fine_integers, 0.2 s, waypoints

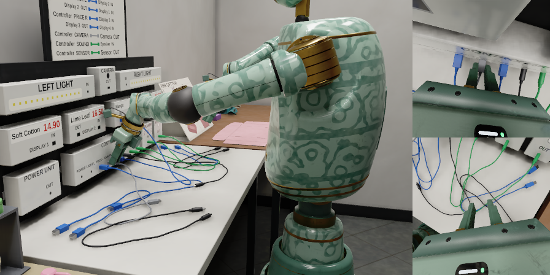R 367 -343 157, 45 26 -85, 51 -86 1, 28. L 633 -33 70, 48 -8 -87, -17 -99 0, 15. Base. Camera 197 1179 425, 11 -97 -22, -99 -11 0
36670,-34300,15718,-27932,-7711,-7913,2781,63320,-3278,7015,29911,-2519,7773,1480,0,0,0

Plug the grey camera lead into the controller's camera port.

36744,-34231,15717,-27932,-7710,-7902,2781,63352,-3294,6964,29915,-2511,7776,2780,-24,10,0
